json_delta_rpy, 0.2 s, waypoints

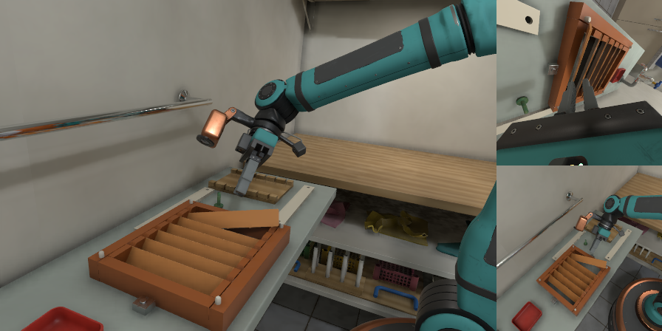R 480 191 89, -9 66 -74, -65 53 54, 14. Camera 96 704 345, 56 -77 -30, -80 -60 6

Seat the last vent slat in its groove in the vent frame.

{"arm": {"position": {"x": -6.4, "y": -6.2, "z": 0.5}, "rotation": {"roll": -2.4, "pitch": 7.7, "yaw": -9.7}}}
